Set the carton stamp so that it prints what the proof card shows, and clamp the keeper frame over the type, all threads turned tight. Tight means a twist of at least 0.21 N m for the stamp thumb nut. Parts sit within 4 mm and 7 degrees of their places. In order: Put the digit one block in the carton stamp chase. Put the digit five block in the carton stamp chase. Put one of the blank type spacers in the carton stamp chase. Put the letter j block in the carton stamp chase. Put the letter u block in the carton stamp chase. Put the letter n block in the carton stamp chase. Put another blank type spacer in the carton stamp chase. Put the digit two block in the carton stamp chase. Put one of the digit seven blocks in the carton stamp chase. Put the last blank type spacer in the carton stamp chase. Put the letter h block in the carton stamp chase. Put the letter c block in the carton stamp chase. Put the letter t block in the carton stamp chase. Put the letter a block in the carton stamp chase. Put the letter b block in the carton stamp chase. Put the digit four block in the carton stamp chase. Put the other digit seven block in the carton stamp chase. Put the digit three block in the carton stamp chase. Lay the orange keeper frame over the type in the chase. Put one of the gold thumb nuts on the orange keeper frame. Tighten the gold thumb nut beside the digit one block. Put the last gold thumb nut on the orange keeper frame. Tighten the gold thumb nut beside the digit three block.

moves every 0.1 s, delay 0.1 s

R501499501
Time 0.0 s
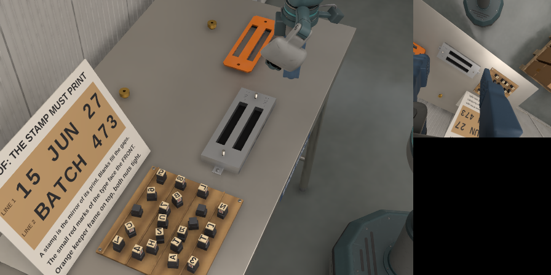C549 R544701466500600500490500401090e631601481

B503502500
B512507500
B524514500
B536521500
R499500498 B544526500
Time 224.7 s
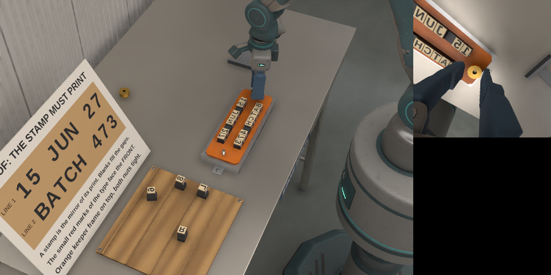C549 R535771529500600500496500600036e583631496

R494499495501443500500
R495499493501443500500
R496499492500443500500
R497498492500444500500
R499498492500444501500
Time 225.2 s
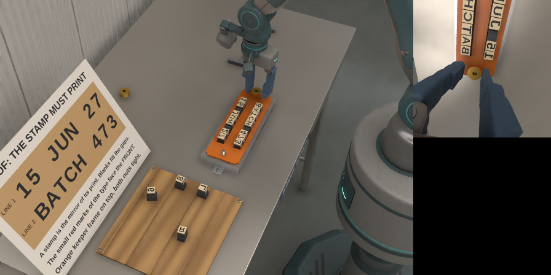C549 R531771527501600500411501545036e580632495

R501499491499443501500
R503499491499443500500
R505499492500444500500
R506498492500444500500
R507498494500444500500
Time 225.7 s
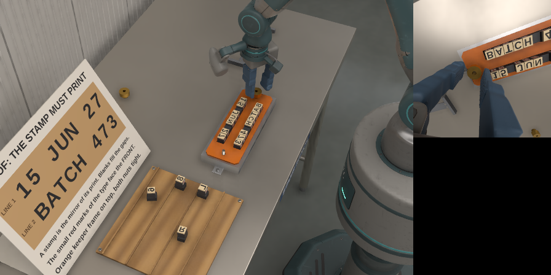C549 R532771522500600500424500435036e581631492

R508499495500444500500
R509499497500443500500
R509499499500443500500
R509499500500444500500
R508499502500444500500
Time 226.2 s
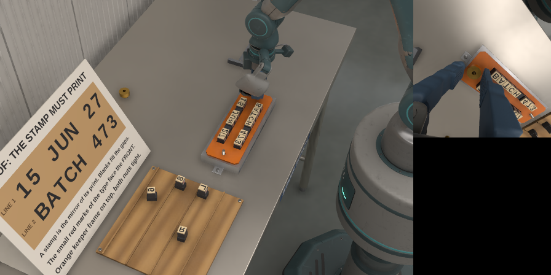C549 R535771521500600500511500401036e583629491

R507499504500443499500
R506499505500443499500
R505499506500444500500
R504499507501444500500
R502499507501443500500
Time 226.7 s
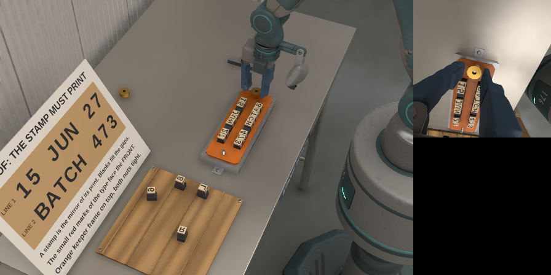C549 R539771524500600499592500462036e585629493

R500499507500445500496
R499499505500458500500
R498500502501472500500
R499504499501486500500
R500507498
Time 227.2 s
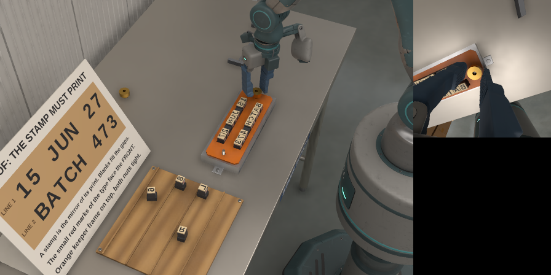C549 R538772527500600500588500548032e584630495

R500505499500500500500
R500501499500500500483
hold
hold
hold
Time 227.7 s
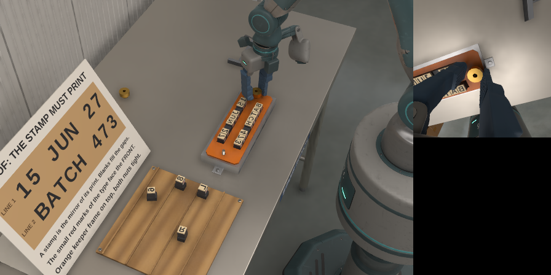C549 R538774527500600500587500549031e582631496

hold
hold
R501499499500502501500
R502499498500512501500
R502499496500524501500
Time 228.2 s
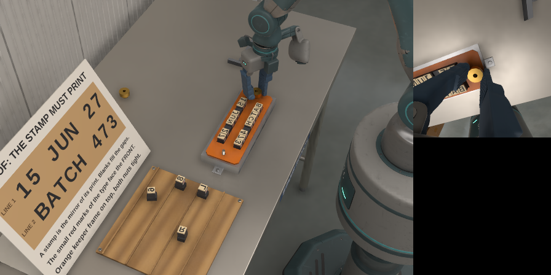C549 R538774527500600500591500542027e582631495

R502499495500539501500
R501499493500550501500
R500499493500554501500
R499499493500555501500
R498499493500556501500
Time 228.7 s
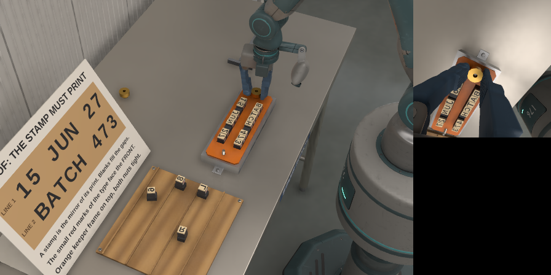C549 R538774524501600501589500455027e582631494

R497499494499556501500
R496499495500556501500
R495499496500556501500
R495499497500556501500
R495499499500556501500
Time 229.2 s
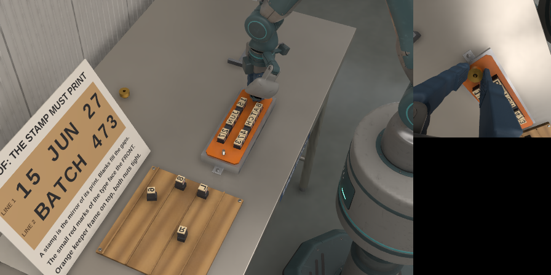C549 R535774522501600500515500401027e581631493

R495499500500556501500
R495499501500556501500
R496499502501556501500
R497499503501556501500
R498499504501556501500
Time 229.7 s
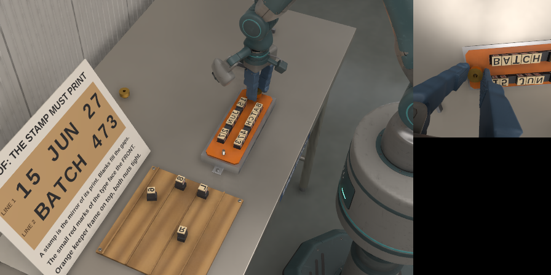C549 R532774523500600500415500448027e579632494

R499499505500556500500
R501499505500556500500
R502499505501556500500
R503499504501556500500
R505499504501556500500
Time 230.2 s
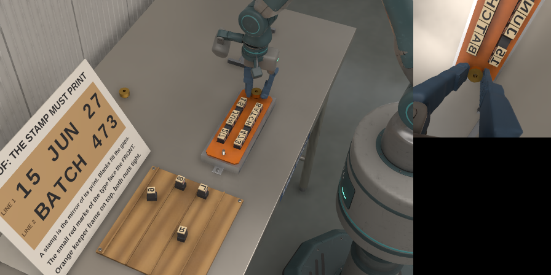C549 R532774527500600499408500539027e579633496

R506499503500556500500
R506499502500556500500
R507499501500556499500
R507499500500554499500
R506499499500544499500
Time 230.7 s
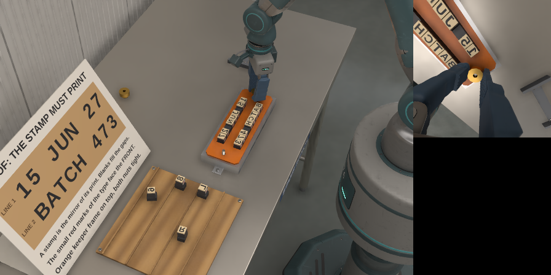C549 R534774529499600500489500599027e581632497

R505499498500531499500
R503499498500516500500
R502499499500505500500
R501499499
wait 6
R501499499500500500510
R501499499500500500504
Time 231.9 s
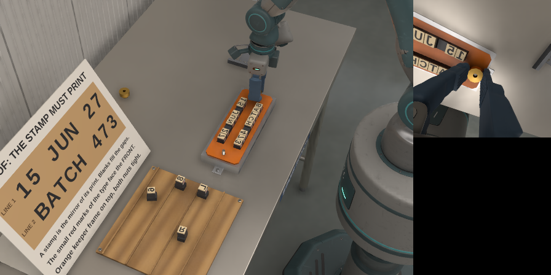C549 R536774528500600500527500596027e581632496

R501496500
R501491500
R500490500500495500500
R499493501500486500505
R497497501500471500500
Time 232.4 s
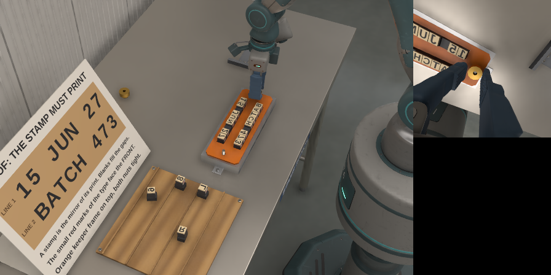C549 R536771529500600500518500598033e583631496

R494499500500455500500
R493499498500446500500
R493499496500443500500
R495499494500442500500
R496499493500442501500
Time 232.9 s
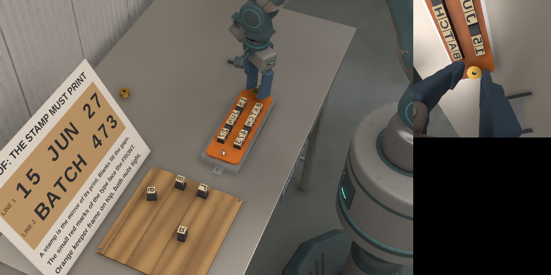C549 R532771528500600499436501577036e581632496

R497498492500443501500
R498498491500443500500
R500499491500443500500
R502499491500443501500
R504499491500442501500
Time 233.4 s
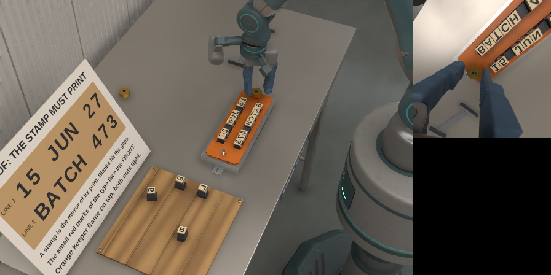C549 R531771524500600500402500480036e580632494

R506498492500442500500
R506499494500443500500
R507499495500443500500
R509499496500443500500
R509498498500442500500
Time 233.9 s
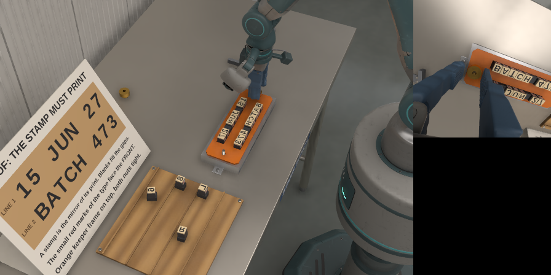C549 R534771521500600500484500401036e583630492

R509499500500442499500
R509499502500443499500
R508499503500443500500
R507499505500442500500
R505499505500450500496
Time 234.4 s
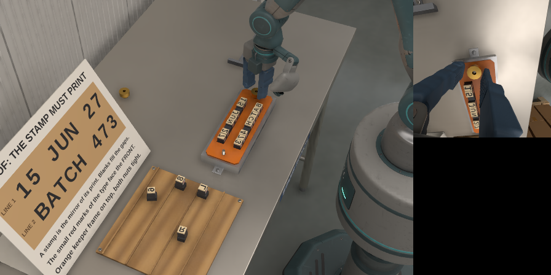C549 R538771522500600500573500432036e584629492

R502500504500464500500
R500502502501479500500
R500506501
R500507500
R500504499500500500500
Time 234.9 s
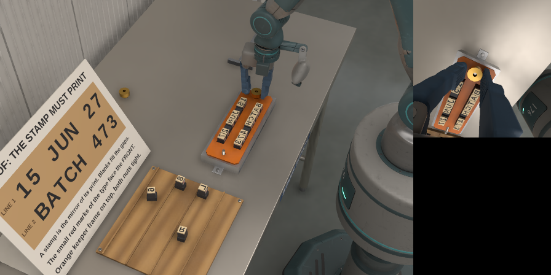C549 R538774524500600500596500472032e583631494

R501500499500500500483
hold
hold
hold
R501499498500506500500
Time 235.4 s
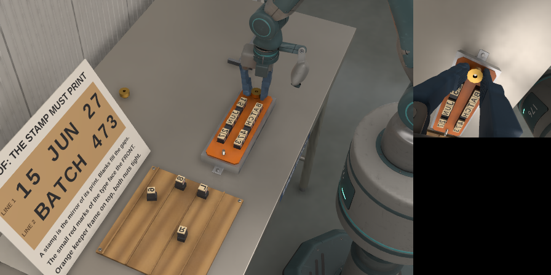C549 R538774524500600500596500473027e582631494

R500499497500517500500
R499499496500531500500
R498499495500544500500
R497499495500550500500
R496499496500552500500
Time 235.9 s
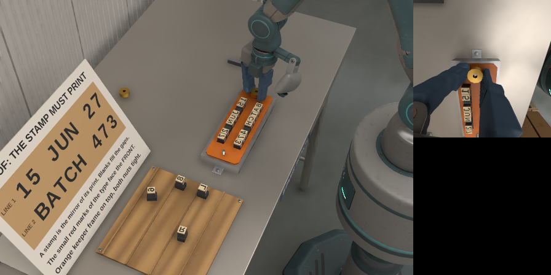C549 R537774523500600500568500427027e582631494

R495499497500553501500
R495499498500553501500
R495499499500553501500
R495499500500553501500
R495499502501552501500
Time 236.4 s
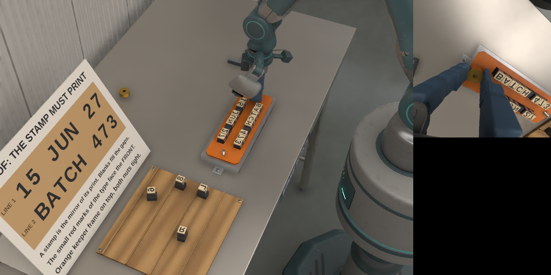C549 R534774522501600500466500406027e580632494

R496499503501552500500
R497499504501553500500
R497499505501553500500
R499499505501553500500
R500499505501552500500
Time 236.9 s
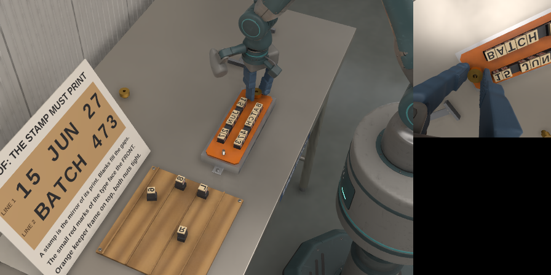C549 R531775524500600499402500478027e579633495

R501499506501552500500
R502498506500553500500
R503498505500549500500
R504498504501542500500
R504498503501535499500
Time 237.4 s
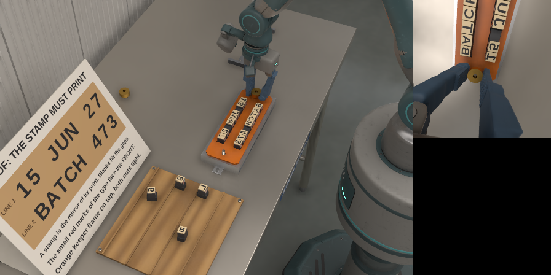C549 R532775527499600499424500564027e579633496

R504498502500528499500
R503498501500522500500
R503498501500518500500
R503498500500513499500
hold
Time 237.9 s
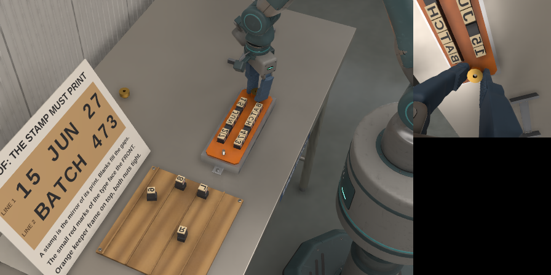C549 R533775528499600499452500588027e580633497

hold
hold
R501499499500501500500
R501499499500501500510
R501499499500501500505
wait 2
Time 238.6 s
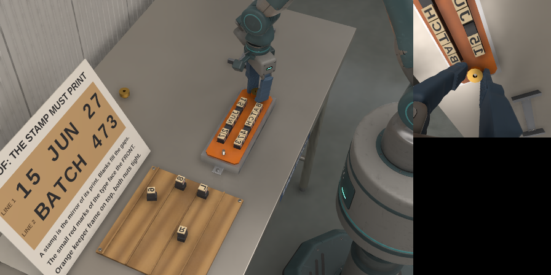C549 R533775528500600500454500589037e580633497

hold
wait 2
R501497499
R501496499
R500492500
R500488500
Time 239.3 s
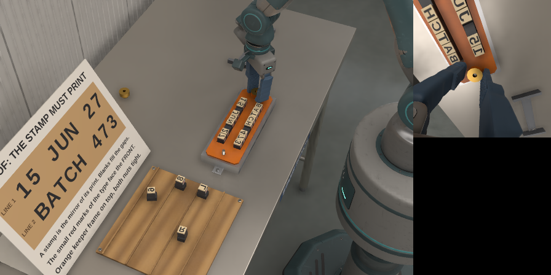C549 R533774528500600500455500589032e580633497

R501480499
R498474499500499500507
R481472499500490500500
R463476500500479500500
R449486500500467500500
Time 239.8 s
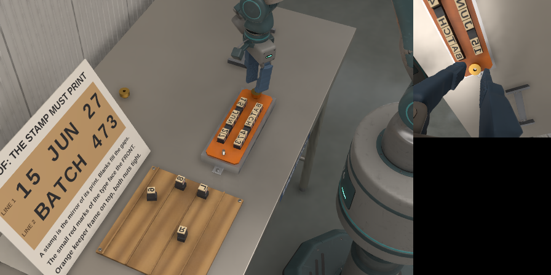C549 R528762529500600500446500584039e583630493

R442495499500457500500
R443499499500450500500
R447499499500447501500
R451499499500447502500
R453499499500447501500
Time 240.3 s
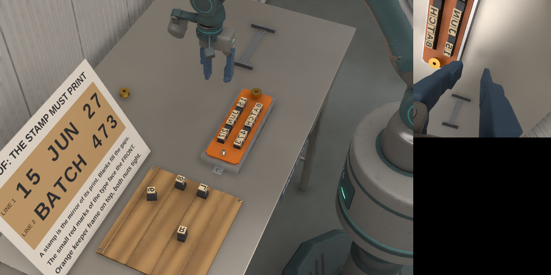C549 R500760529501600500403501522039e568639494

R453499499500446501500
R453499500500446501500
R453499500500447501500
R452499500500447501500
R448499499499447501500
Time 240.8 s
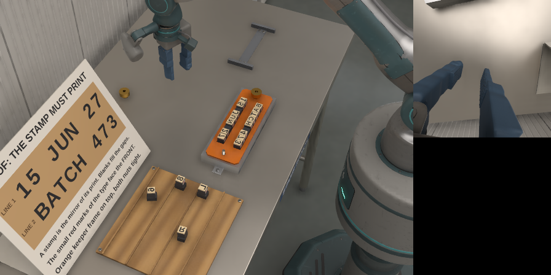C549 R471760530501600500437501422039e549658496

R446500499499449501500
R451509500500456501500
R459518499500464501500
R474526499500475501500
R488529499500484501500
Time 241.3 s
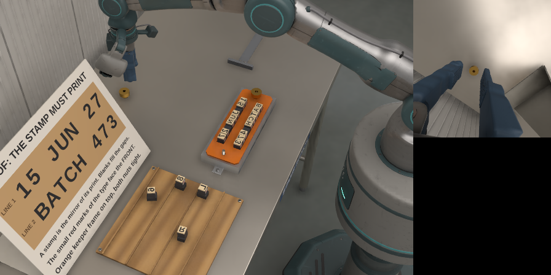C549 R447764530501600500510500400039e535683498

R497523500
R500516499501498501500
R502508499
hold
hold
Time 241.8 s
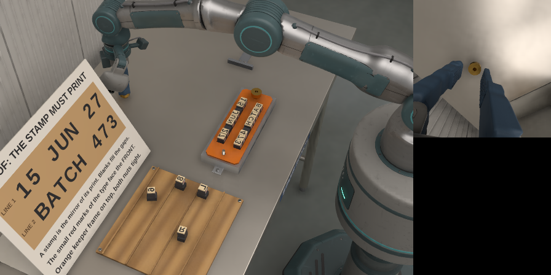C549 R443776530501600500525500403039e532693498

hold
hold
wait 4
R503504499500500500496
R503510500
R503512500
